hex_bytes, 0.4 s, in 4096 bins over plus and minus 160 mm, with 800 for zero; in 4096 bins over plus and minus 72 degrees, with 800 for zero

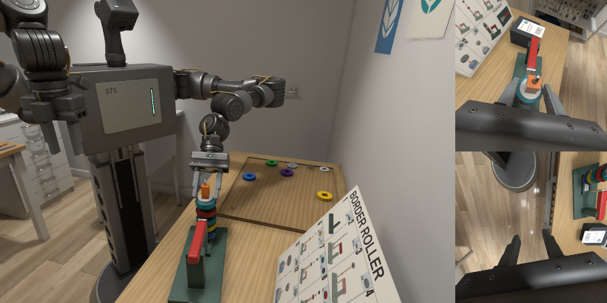R -363 224 527, 0 100 0, 100 0 -7, 45. L -57 387 596, -9 69 -72, -99 0 12, 49. Camera 1377, 0 40 92, 100 -1 0

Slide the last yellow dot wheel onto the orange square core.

8008008008008008009806727345BC8167FF7ED86A
